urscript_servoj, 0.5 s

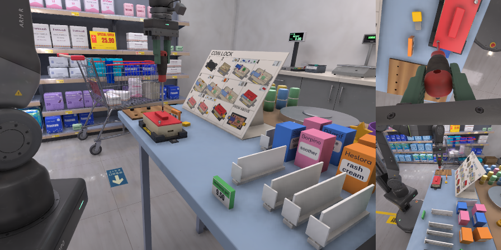R joints -51 19 74 0 87 -80, 394 313 229, 1 0 -100, -75 -66 0, 31. Torso joints 378. Base. Camera 370 -440 266, 14 93 -33, 99 -14 3
servoj([-0.8974, 0.3352, 1.2872, -0.0064, 1.5169, -1.3966])
rq_move(183)
set_torso([0.378])
set_base([0.000, 0.000, 0.0000])

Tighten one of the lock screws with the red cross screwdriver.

servoj([-0.8962, 0.3401, 1.2975, -0.0056, 1.5019, -1.8384])
rq_move(255)
set_base([0.000, 0.000, 0.0001])
